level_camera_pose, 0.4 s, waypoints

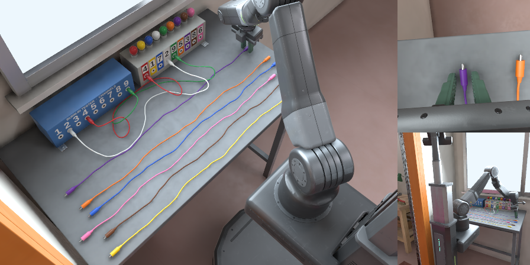R 187 1033 1053, 12 99 12, 72 0 -69, 24. Base. Camera 1847, 0 84 54, 100 0 0
R547758513512599512572500431024 B500500500

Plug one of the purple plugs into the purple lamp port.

R547758513512598512572500431000
